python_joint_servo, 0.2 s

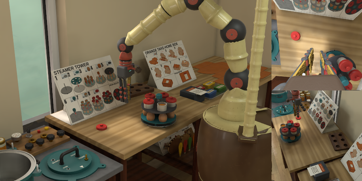R joints 5 10 31 91 0 49 16, 582 -45 143, -1 0 -100, -34 -94 1, 25. Torso joints 226. Base. Camera 75 1824 928, 22 -91 -36, -97 -24 0
arm.servo_j([0.080, 0.179, 0.535, 1.590, -0.006, 0.847, 0.273])
arm.gripper.move(0.025)
torso.move(0.226)
base.move(0.000, 0.000, 0.000)

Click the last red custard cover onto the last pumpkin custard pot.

arm.servo_j([0.020, 0.280, 0.526, 1.498, 0.004, 0.839, 0.327])
